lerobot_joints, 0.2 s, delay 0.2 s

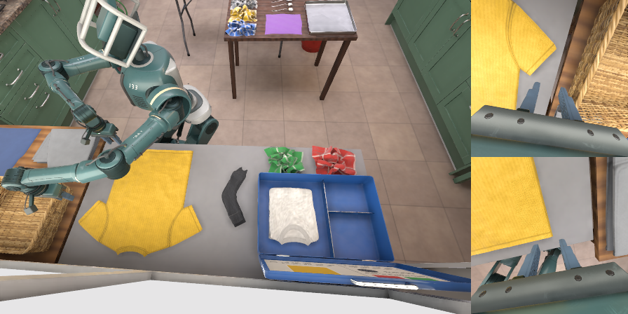R joints 101 6 -93 104 100 -86 51, 336 60 884, 1 0 -100, 73 -68 0, 39. L joints 99 26 -95 57 -82 93 79, 602 206 909, 1 -1 -100, 74 -67 1, 38. Torso joints 276. Base. Camera 177 865 1725, -25 -39 -89, -78 62 -5
{"right_j1.pos": 101.2, "right_j2.pos": 5.7, "right_j3.pos": -92.7, "right_j4.pos": 104.1, "right_j5.pos": 100.0, "right_j6.pos": -85.7, "right_j7.pos": 50.7, "right_grip.pos": 35, "left_j1.pos": 99.2, "left_j2.pos": 25.8, "left_j3.pos": -95.0, "left_j4.pos": 57.2, "left_j5.pos": -82.3, "left_j6.pos": 93.0, "left_j7.pos": 79.2, "left_grip.pos": 34, "t1.pos": 276.4, "forward.pos": 0.0, "left.pos": 0.0, "turn_left.pos": 0.0}

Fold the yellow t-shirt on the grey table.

{"right_j1.pos": 98.5, "right_j2.pos": 4.4, "right_j3.pos": -95.1, "right_j4.pos": 103.3, "right_j5.pos": 96.8, "right_j6.pos": -83.6, "right_j7.pos": 50.6, "right_grip.pos": 33, "left_j1.pos": 95.6, "left_j2.pos": 26.2, "left_j3.pos": -95.7, "left_j4.pos": 47.2, "left_j5.pos": -83.9, "left_j6.pos": 90.0, "left_j7.pos": 69.4, "left_grip.pos": 34, "t1.pos": 276.4, "forward.pos": 0.0, "left.pos": 0.0, "turn_left.pos": 0.0}
